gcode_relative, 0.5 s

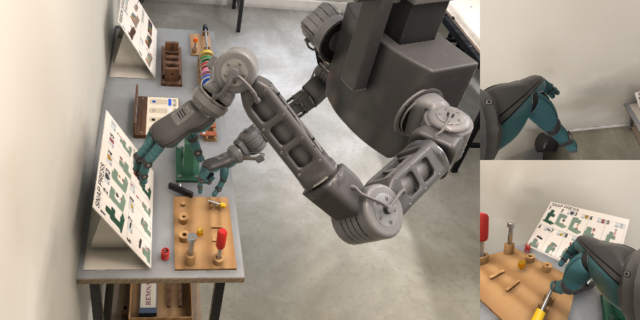R 336 -256 83, 42 33 -85, 91 -13 40, 22, tips 15 21 125, 16 73 126, 6 43 74, -10 40 66. L 633 160 642, 0 0 -100, -100 0 0, 96, tips 15 12 123, 21 -106 124, 4 -106 125, -13 -107 122. Base. Camera 911 862 1319, -39 -65 -65, -90 42 12

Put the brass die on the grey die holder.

T1 G91 G1 X26.6 Y44.6 Z-14.2 A14.8 B8.0 C-11.1 S22.4
